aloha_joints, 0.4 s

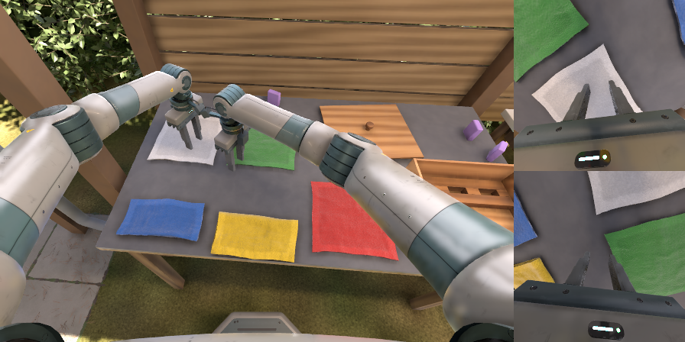R joints 59 -2 -70 57 54 -89 -4, 660 73 63, 0 1 -100, 86 -51 -1, 43. L joints 68 21 -81 50 -106 77 -92, 757 232 63, 0 0 -100, -86 51 0, 44. Torso joints 841. Base. Head 0 54. Camera 127 3 756, 58 0 -81, 0 -100 0
[1.189, 0.362, -1.422, 0.864, -1.851, 1.348, -1.601, 0.35, 1.034, -0.043, -1.229, 1.003, 0.935, -1.548, -0.078, 0.34, 0.841, 0.000, 0.000, 0.000, 0.000, 0.948]

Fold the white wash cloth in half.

[1.189, 0.366, -1.422, 0.868, -1.850, 1.349, -1.601, 0.35, 1.034, -0.045, -1.229, 1.003, 0.935, -1.549, -0.076, 0.34, 0.841, 0.077, -0.075, 0.150, -0.002, 0.949]
